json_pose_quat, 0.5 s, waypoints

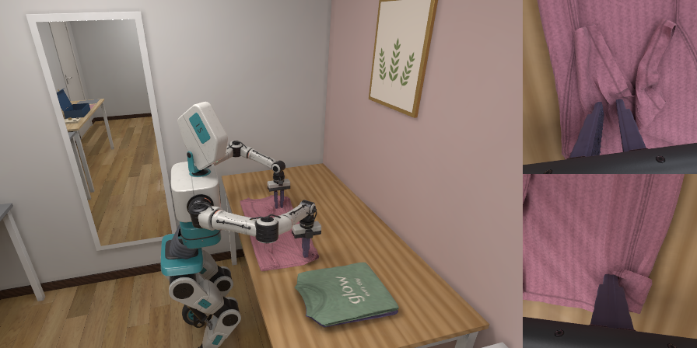R 511 -265 17, 0 0 -100, 100 0 0, 0. L 515 201 17, 0 0 -100, -100 0 0, 22. Base. Camera 34 -1458 1050, 20 88 -43, 97 -24 -3
{"right": {"position": [0.511, -0.265, 0.017], "rotation": [0.000, -0.708, -0.706, 0.002], "gripper": 0.000}, "left": {"position": [0.515, 0.201, 0.017], "rotation": [0.000, 0.707, -0.707, 0.001], "gripper": 0.022}, "base": [0.000, 0.000, 0.000]}

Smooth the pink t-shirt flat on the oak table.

{"right": {"position": [0.511, -0.265, 0.014], "rotation": [0.001, -0.709, -0.706, 0.003]}, "left": {"position": [0.519, 0.201, 0.013], "gripper": 0.010}}
